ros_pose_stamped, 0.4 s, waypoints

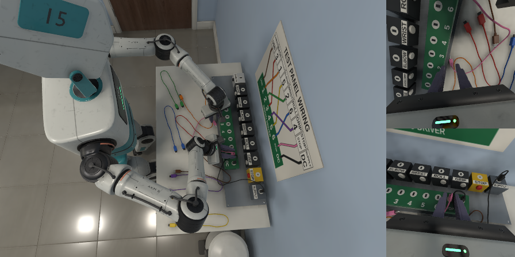R 548 -245 72, 69 -15 -71, -21 -98 0, 24. L 528 -40 65, 9 3 -100, -98 -16 -9, 33. Base. Camera 290 -431 1069, 10 34 -93, 96 -28 1
right_pose: {position: {x: 0.5484, y: -0.2450, z: 0.0721}, orientation: {x: 0.918, y: -0.097, z: 0.382, w: 0.040}}
right_gripper: {position: 0.0239}
left_pose: {position: {x: 0.5280, y: -0.0402, z: 0.0654}, orientation: {x: -0.762, y: 0.645, z: -0.027, w: 0.040}}
left_gripper: {position: 0.0331}
base: {forward: 0.0000, left: 0.0000, turn_left: 0.000}

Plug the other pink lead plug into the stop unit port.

right_pose: {position: {x: 0.5132, y: -0.2368, z: 0.1231}, orientation: {x: 0.918, y: -0.098, z: 0.383, w: 0.037}}
left_pose: {position: {x: 0.5248, y: -0.0405, z: 0.0263}, orientation: {x: -0.778, y: 0.619, z: -0.070, w: 0.086}}
left_gripper: {position: 0.0231}
